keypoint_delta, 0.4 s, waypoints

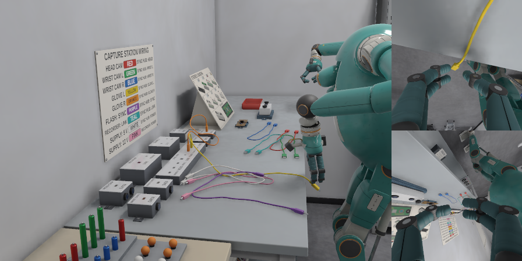R 607 292 2206, -33 67 -67, 75 -24 -62, 19, tips 0 -18 129, 12 17 131, -12 17 131. L 364 464 1236, 15 98 10, 2 -11 99, 22, tips 0 20 145, 12 -19 147, -12 -19 146. Base. Camera 1275, -1 24 97, 100 3 0

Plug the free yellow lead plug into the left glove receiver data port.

R500500500503499497496501503t500500500i500500500m500500500 L499521503501500504501500495t500500500i500500500m500500500 B500500500
